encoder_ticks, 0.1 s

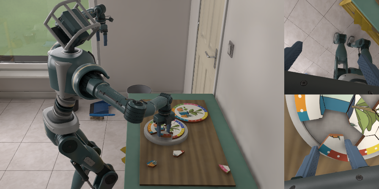R joints 67 78 -83 110 -101 77 -59, 384 -386 69, 1 -1 -100, 100 3 1, 50. L joints 143 66 -106 114 -57 111 -129, 329 301 399, 0 -1 -100, 0 -100 1, 110. Torso joints 384. Base. Camera -418 -1526 1033, 45 77 -47, 87 -50 1
2813,2936,1099,3305,904,2922,1382,50,3674,2802,839,3341,1402,3307,576,110,384,0,0,2048

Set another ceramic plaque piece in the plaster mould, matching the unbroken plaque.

2809,2936,1097,3302,902,2916,1380,43,3674,2802,839,3341,1402,3306,576,110,384,0,0,2048
